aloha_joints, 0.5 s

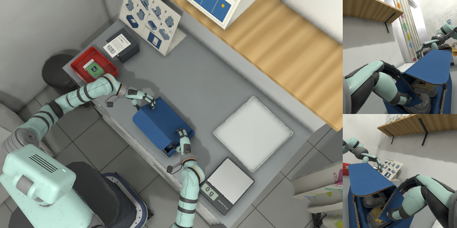R joints 35 39 -18 104 94 -59 18, 527 -94 129, 1 64 -77, 77 49 41, 50, tips 13 7 104, 18 69 105, 4 69 106. L joints 34 33 -13 104 94 -65 18, 528 91 129, 0 -65 -76, -77 49 -42, 41, tips 11 -11 104, 18 -65 105, 4 -65 106. Torso joints 228. Base. Camera 305 -369 1511, 19 25 -95, 73 -68 -3
[0.602, 0.582, -0.227, 1.807, 1.634, -1.140, 0.315, 0.51, 0.011, -0.011, 0.104, 0.018, -0.065, 0.105, 0.004, -0.065, 0.106, 0.618, 0.676, -0.306, 1.821, 1.640, -1.030, 0.322, 0.61, 0.013, 0.007, 0.104, 0.018, 0.069, 0.105, 0.004, 0.069, 0.106, 0.228, 0.000, 0.000, 0.000]

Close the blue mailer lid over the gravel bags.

[0.552, 0.566, -0.234, 1.795, 1.630, -1.116, 0.249, 0.48, 0.013, -0.012, 0.104, 0.017, -0.064, 0.105, 0.003, -0.064, 0.105, 0.570, 0.660, -0.310, 1.808, 1.639, -1.005, 0.254, 0.57, 0.016, 0.010, 0.104, 0.018, 0.069, 0.105, 0.004, 0.069, 0.106, 0.228, 0.000, 0.000, 0.000]
